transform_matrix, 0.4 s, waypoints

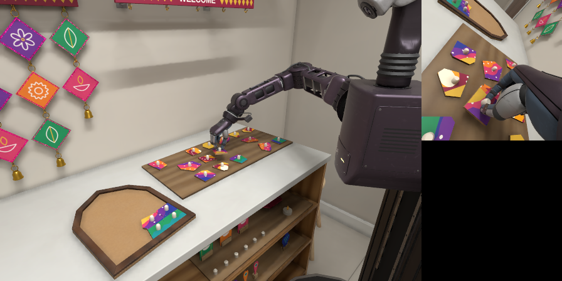R 493 -271 822, 2 1 -100, 78 62 2, 3, tips 13 27 105, 14 49 105, 5 37 60, -8 34 53, -17 33 48. Base. Camera 294 614 1255, 23 -88 -40, -97 -24 -3
matrix: -0.620 0.785 0.021 0.493 0.785 0.620 0.008 -0.271 -0.007 0.022 -1.000 0.822; gripper: 0.003; thumb: 0.013 0.027 0.105; index: 0.014 0.049 0.105; middle: 0.005 0.037 0.060; ring: -0.008 0.034 0.053; little: -0.017 0.033 0.048
base: 0.000 0.000 0.000

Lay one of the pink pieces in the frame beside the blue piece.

matrix: -0.238 0.971 0.019 0.547 0.971 0.238 -0.003 -0.137 -0.008 0.018 -1.000 0.822; gripper: 0.000; thumb: 0.013 0.031 0.104; index: 0.014 0.046 0.104; ring: -0.008 0.034 0.054; little: -0.018 0.033 0.049
